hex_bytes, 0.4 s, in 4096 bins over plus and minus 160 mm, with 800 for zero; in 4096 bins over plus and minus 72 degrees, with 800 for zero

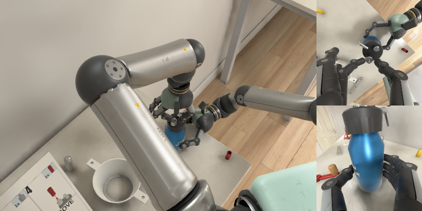R 107 1086 672, -83 10 -55, -55 0 83, 63, tips 0 -42 144, 23 38 146, 0 38 147, -23 38 146. L 91 948 652, 0 100 1, 100 0 -7, 21, tips 0 21 144, 23 -78 145, 0 -17 146, -23 -78 145. Base. Camera 1139, 3 80 59, 100 -4 0

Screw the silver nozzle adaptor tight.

8008008008008008009E88008008008008008008008008008008008008018057FB8038012C2CC48008008008007187688007E37FC8006FC759800800800
